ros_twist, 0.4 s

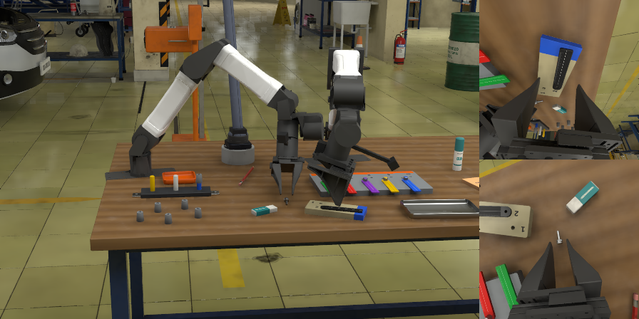R 374 30 30, 48 -17 -86, -29 -96 3, 27. L 494 124 47, -11 -24 -96, 86 -51 4, 67. Camera 1838 -480 574, -93 24 -29, 25 97 1

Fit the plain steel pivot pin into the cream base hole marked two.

right_twist: {linear: {x: -0.002, y: -0.001, z: -0.010}, angular: {x: -0.02, y: 0.02, z: 0.00}}
right_gripper: {position: 0.027}
left_twist: {linear: {x: 0.051, y: 0.124, z: 0.006}, angular: {x: -0.10, y: -0.07, z: -0.08}}
left_gripper: {position: 0.075}
